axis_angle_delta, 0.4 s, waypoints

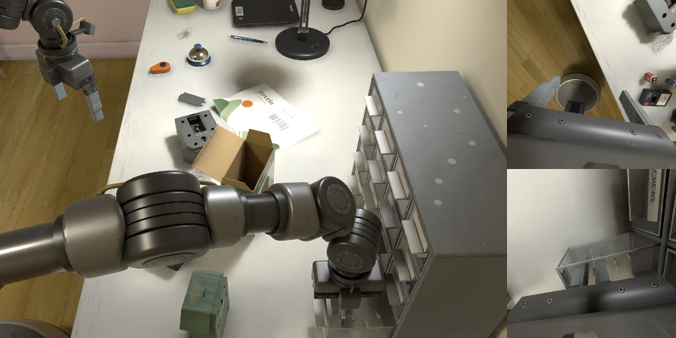R 547 -688 27, 2 -2 -100, 62 -78 3, 12. L 526 -45 189, 0 0 -100, 0 -100 0, 110. Camera 123 -819 826, 54 42 -73, 61 -79 0

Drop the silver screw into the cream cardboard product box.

right position: 0.1 0.0 -0.3
left position: 0.0 0.0 0.0
